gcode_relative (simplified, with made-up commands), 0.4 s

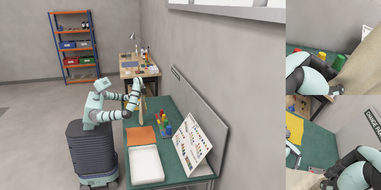R 561 -129 337, 0 1 -100, 58 82 1, 0, tips 16 30 104, 19 42 105, 4 42 105. L 540 -63 148, -1 -92 -39, -100 1 0, 1, tips 14 -33 102, 18 -45 104, 3 -47 104. Base. Camera 411 -1700 1131, 8 89 -45, 99 -12 -4

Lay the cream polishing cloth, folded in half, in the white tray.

T2 G91 G1 X0.0 Y0.0 Z0.0 A0.0 B0.0 C0.0 S4.6
T2 M100 (thumb) -0.5 2.7 1.1
T2 M100 (index) 0.1 -1.1 0.8
T2 M100 (middle) 0.0 0.0 1.1
